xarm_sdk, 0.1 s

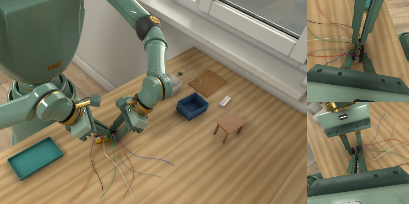R 550 -96 57, 30 58 -76, 89 -46 -1, 6. L 560 -60 17, -28 -51 -81, -88 48 0, 29. Camera 938 -432 712, -40 58 -71, 75 65 12
right.set_servo_cartesian([550.2, -96.2, 56.6, -179.6, -40.5, 62.1])
right.set_gripper_position(50)
left.set_servo_cartesian([559.7, -59.6, 16.9, 179.8, -35.5, -118.3])
left.set_gripper_position(223)

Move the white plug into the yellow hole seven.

right.set_servo_cartesian([545.1, -109.2, 60.0, -179.4, -40.4, 62.0])
right.set_gripper_position(0)
left.set_servo_cartesian([559.3, -59.2, 7.6, 179.4, -34.9, -118.1])
left.set_gripper_position(4)
